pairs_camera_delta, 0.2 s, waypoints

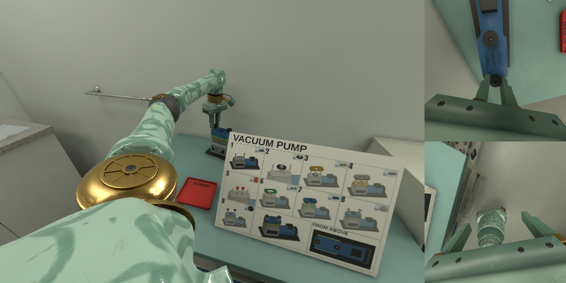R 398 325 104, 0 84 55, 39 50 -77, 110. L 11 -80 769, -1 83 56, -76 36 -54, 22. Base. Head 67 33. Camera 1353, 0 -84 -55

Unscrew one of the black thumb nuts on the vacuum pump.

R: position x=+0 y=+1 z=-1 rotation rx=+0.1 ry=+0.0 rz=+0.0 | L: position x=+1 y=+1 z=-2 rotation rx=+0.0 ry=-23.1 rz=-15.8 grip=-5 | base forward=+0 left=+0 turn_left=+0.0
